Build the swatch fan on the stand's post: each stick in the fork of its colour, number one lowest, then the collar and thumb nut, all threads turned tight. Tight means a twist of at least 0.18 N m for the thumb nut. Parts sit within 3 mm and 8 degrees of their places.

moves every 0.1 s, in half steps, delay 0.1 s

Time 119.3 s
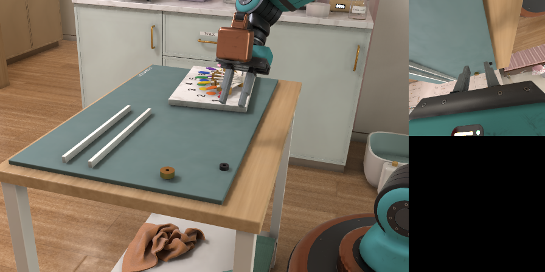C525 R518580468475581447590499457032

R490502369499524502500
R490514375499524502500
R491530384499524502500
R493544408499520502500
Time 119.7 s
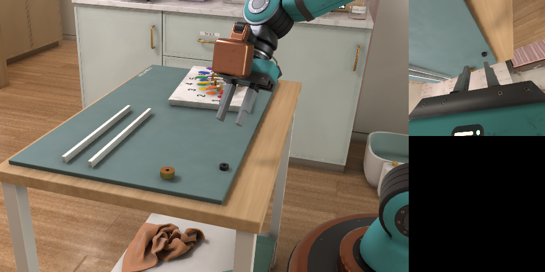C525 R516583444467581452582500443032

R497548433499514502500
R498534463499508502500
hold
hold
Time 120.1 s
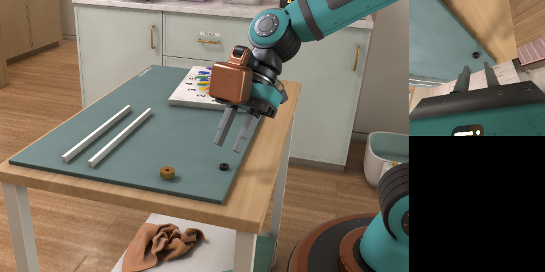C525 R515589436463581454578500438032

hold
hold
hold
hold
hold
R502498501
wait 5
R495514490
R491530484
